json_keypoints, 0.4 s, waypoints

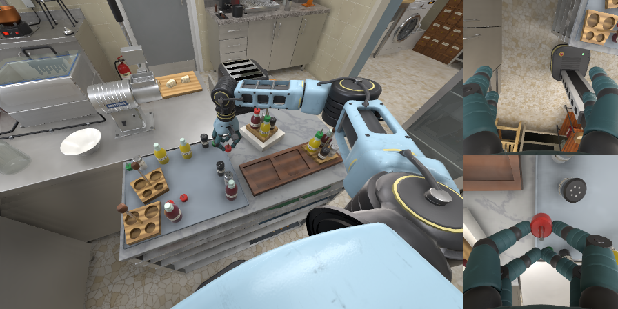R 508 -238 120, 1 0 -100, 14 99 0, 21, tips 19 -17 130, 19 19 131, -19 6 126, -19 -6 126. L 357 360 356, 0 0 -100, 0 -100 0, 112, tips 19 66 131, 19 -66 131, -19 -66 131, -19 66 131. Base. Head -30 52. Camera 119 -36 614, 53 -31 -79, -50 -87 0
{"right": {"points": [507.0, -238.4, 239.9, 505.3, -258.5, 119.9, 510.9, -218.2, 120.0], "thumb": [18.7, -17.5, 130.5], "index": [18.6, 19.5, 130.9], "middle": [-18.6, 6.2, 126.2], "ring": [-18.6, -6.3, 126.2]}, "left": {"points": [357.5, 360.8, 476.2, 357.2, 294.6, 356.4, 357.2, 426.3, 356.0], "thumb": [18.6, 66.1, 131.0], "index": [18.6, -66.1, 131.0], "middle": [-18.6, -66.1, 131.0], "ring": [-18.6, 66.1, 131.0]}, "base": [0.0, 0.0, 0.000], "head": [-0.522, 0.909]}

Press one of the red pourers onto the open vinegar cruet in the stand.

{"right": {"points": [467.7, -358.2, 301.4, 462.6, -370.2, 181.4, 471.8, -346.0, 181.4], "thumb": [18.7, -5.0, 126.3], "index": [18.6, 0.1, 123.1], "middle": [-18.6, 1.3, 123.8], "ring": [-18.6, -1.5, 124.0]}, "left": {"points": [357.3, 359.7, 476.3, 357.1, 293.8, 356.3, 357.1, 425.5, 356.3]}, "base": [0.0, 0.1, 0.000], "head": [-0.521, 0.908]}
